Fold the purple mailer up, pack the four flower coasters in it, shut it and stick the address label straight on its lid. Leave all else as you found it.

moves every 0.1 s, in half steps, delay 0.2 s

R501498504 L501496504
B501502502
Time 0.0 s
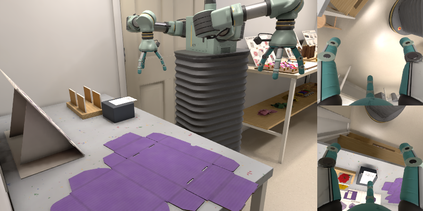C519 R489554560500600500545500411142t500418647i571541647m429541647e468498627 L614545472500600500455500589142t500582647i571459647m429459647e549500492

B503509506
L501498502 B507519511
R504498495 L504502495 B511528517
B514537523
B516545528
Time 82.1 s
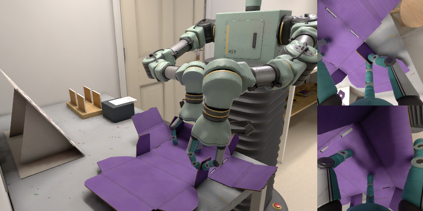C519 R528599439494600493598504479122t500446647i590551635m457525646e499541505 L530587386491598516552518416070t500503645i598443626m490491648e595528416

R499520502507502494500 L521490523508500493500
R499520502507502496500 L522492525508500493500
R499520502508502493500 L520494525507502494500
L520496525507502494500
R499520502508502493500 L522500525507500494500
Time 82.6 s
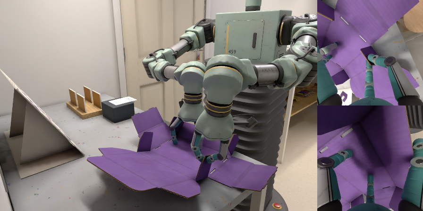C519 R528599439497600496598502479121t500446646i589550636m458526646e499541504 L535585391496598521553520417070t500502644i598443626m490491648e599529413

L522502525508500493500
R499520502508500493500 L521504523508500493500
L520506523508500491500
R499520502508502493500 L520508523506500492500
Ri491496506 L520510523507500494500
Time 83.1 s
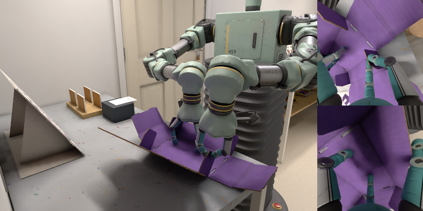C519 R528599439500600499598500479120t500446646i587549637m458526646e499540503 L538585396500597525553522418070t500502644i598443626m490491648e602530412

R499520502508502493500i490495507 L519514521507500494500
R501520504508500493500i489495507 L519516521
R501520504508500493500i489495507 L517518522503500497500
R501520504508500493500i489495507 L516518520
R499520504508500493500i489495506 L516520518
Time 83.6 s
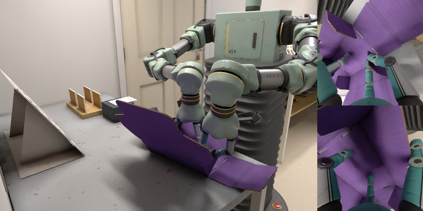C519 R528599439502600502598498479118t500447646i585548639m458526646e500539502 L542588401504595530554523419070t500502644i598443626m490491648e605533411

R499520504508502493500 L513522517
R499520504508502493500 L512516511
R501520504508502493500
R501520504508500493500
R501520504508500493500 L501502504
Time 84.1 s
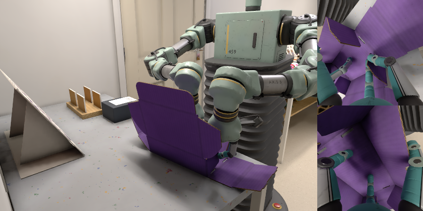C519 R528598439505600505598496478114t500447646i580545642m458526646e501539502 L545591404504595530554523419069t500501644i598443626m490490648e609536410

R499520504510500491500
R499520504512500490500
R499520504514500490500i493497504
R501518504513500488500i492496504
R501520504513500488500i491495504
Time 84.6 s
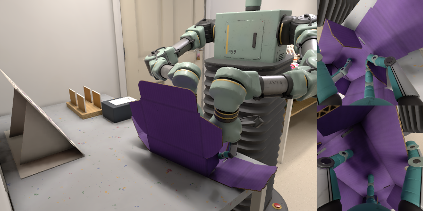C519 R528598438508599508597494478112t500448646i579544643m458527646e501538501 L545591404504595530554523419069t500501644i598443626m490490648e609536410

R501520504513500488500i490495504
R501520504513500488500i491495504
R501520504513500488500i491495504
R501520504513500488500
R502520506513500488500
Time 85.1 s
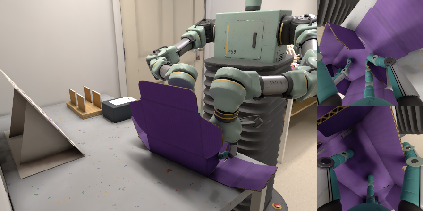C519 R527598438513598514597491477107t500448646i572540646m458527646e503537498 L545591404504595530554523419069t500501644i598443626m490490648e609536410

R502520506513498488500
R504520505511498488500
hold
hold
hold
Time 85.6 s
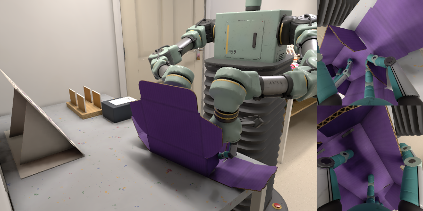C519 R527597438518596520596487476103t500448646i568537648m458527646e506536496 L545591404504595530554523419069t500501643i598443626m490490648e609536410

Ri500502498
Ri495499500
hold
Ri496498501
hold
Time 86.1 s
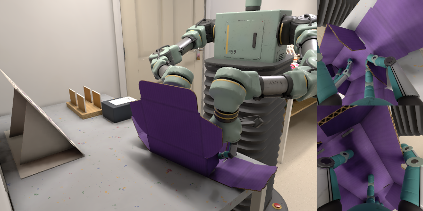C519 R527597438518596520596487476103t500448646i567538647m458527646e506536495 L545591404504595530554523419069t500501643i598443626m490490648e609536410

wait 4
R505522509498498501500
R507524510492498507500
R508526512484498511500
R507526510485500513500
R505526509486500510500
R503524510492500507500
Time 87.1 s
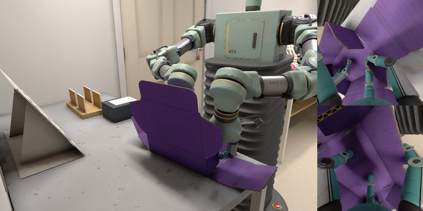C519 R528598438511599511597492478106t500447646i570540645m458526646e502538499 L545591404504595530554523419069t500501643i598443626m490490648e609536410

R502524508497498503500
hold
hold
R499520504505500496500
R499520504508500493500
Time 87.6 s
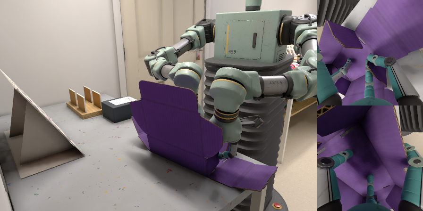C519 R528598438506600505597496478106t500447647i570540645m458525646e501539501 L545591404504595530554523419069t500501644i598443626m490490648e609536410

R497520505514500490500
R497518503517500487500
R497518503518500484500
R499518504518498484500
R499518504516498485500
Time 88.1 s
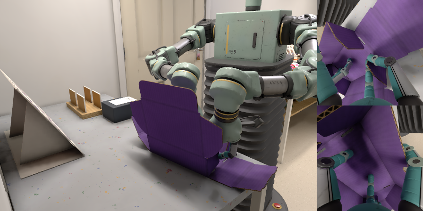C519 R528598438511599511597492477104t500448646i568539646m459527646e503537499 L545591404504595530554523419069t500501643i598443626m490490648e609536410

R499518504518498484500
R499518504516500485500
R502520506513498488500
hold
R504522507506498492500
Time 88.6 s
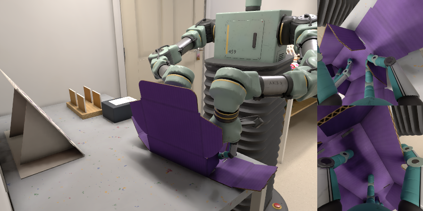C519 R527597438518596520596487476103t500448646i567538646m459527646e506536496 L545591404504595530554523419069t500501643i598443626m490490648e609536410

hold
hold
hold
Ri495498500
Ri491495502
hold
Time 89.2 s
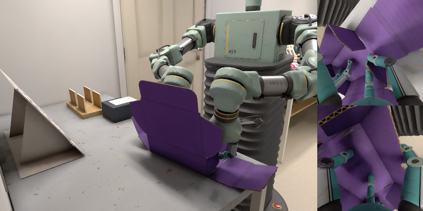C519 R527597438519596521596487476103t500448646i567538646m459527646e506536495 L545591404504595530554523419069t500501643i598443626m490490648e609536410

hold
hold
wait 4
R505524509496498501500
R505524511490498507500
R508526512485498513500
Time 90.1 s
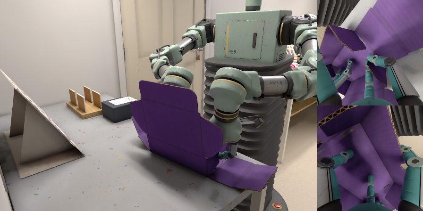C519 R527597438519596521596486476100t500448646i564536647m459527646e506536495 L545591404504595530554523419069t500501643i598443626m490490648e609536410

R506526513483500513500
R505526511486500510500
R503524510492500507500
hold
R502522506502500499500
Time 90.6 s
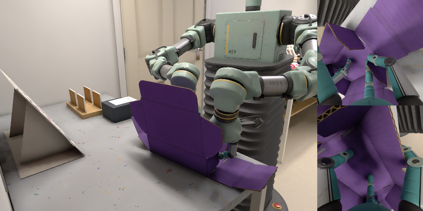C519 R528598438508599508597494478101t500447646i564536647m458526646e501538501 L545591404504595530554523419069t500501643i598443626m490490648e609536410

hold
hold
R499520504508498493500
R497520505514498490500
R497518505517500487500
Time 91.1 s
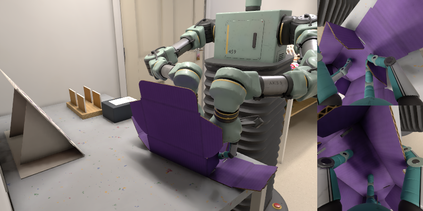C519 R528598438506600506597495478101t500447647i563536647m458526646e501538501 L545591404504595530554523419069t500501643i598443626m490490648e609536410

R497518503516500485500
R499518504518500484500
R499518504518498484500
R499518504518498484500
R499518504516498485500
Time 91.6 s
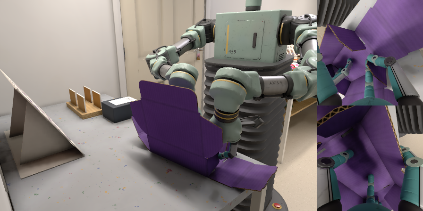C519 R528598438513598514597490477098t500448646i561535648m459527646e504536498 L545591404504595530554523419069t500501643i598443626m490490648e609536410

R502520506513498488500
hold
hold
hold
Ri489494502
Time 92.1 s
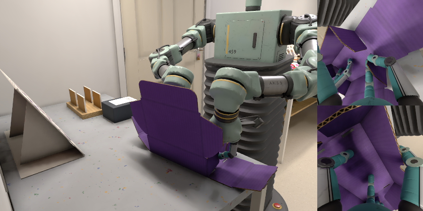C519 R527597438518596520596487476098t500448646i561535648m459527646e506536495 L545591404504595530554523419069t500501643i598443626m490490648e609536410

Ri488493502
hold
hold
hold
R502522508505500494500
hold
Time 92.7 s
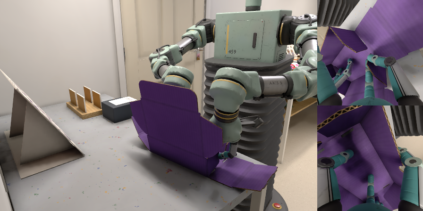C519 R527597438518596521596487477094t500448646i556532648m458526646e506536495 L545591404504595530554523419069t500501643i598443626m490490648e609536410

hold
hold
R505524511497498503500
R506526513486498510500
R507528515480498516500
R506528513479498519500
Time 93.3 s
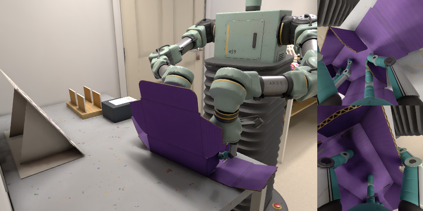C519 R528597438515597517597489477094t500448646i555531648m458526646e504536497 L545592404504595530554523419069t500501643i598443626m490490648e609536410

R505528511482498516500
R505526509486498515500
R502524508490500509500
R502524508493500506500
R500522506499500502500
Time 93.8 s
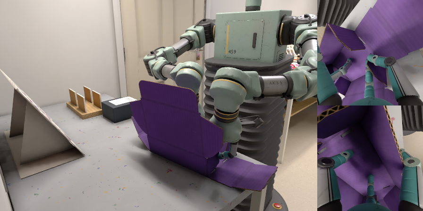C519 R528599439501600500598499479092t500447647i552530649m458526646e499539503 L545591404504595530554523419069t500501643i598443626m490490648e609536410

hold
hold
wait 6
R497520505507500496500
R497520503510500493500
hold
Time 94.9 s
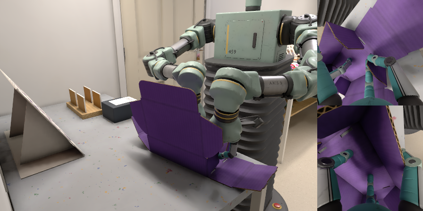C519 R528599439500600499598500479093t500447647i553530648m458525646e499539503 L545591404504595530554523419069t500501643i598443626m490490648e609536410

hold
R499520504
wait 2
Ri487493500
Ri486492500
hold
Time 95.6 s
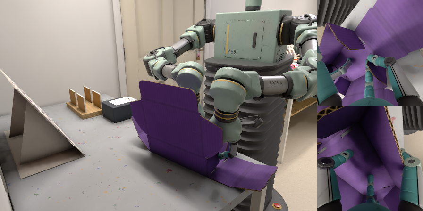C519 R528599439502600501598498478092t500447647i552530649m458526646e499539503 L545591404504595530554523419069t500501643i598443626m490490648e609536410

hold
hold
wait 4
Ri486492498
hold
hold
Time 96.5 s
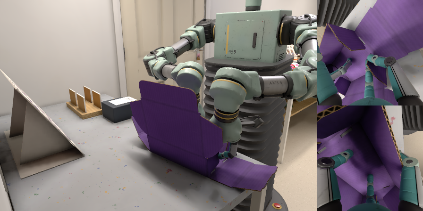C519 R528599439502600501598498479086t500447647i544525648m458525646e500539503 L545591404504595530554523419069t500501643i598443626m490490648e609536410

hold
Ri494497500
hold
hold
hold
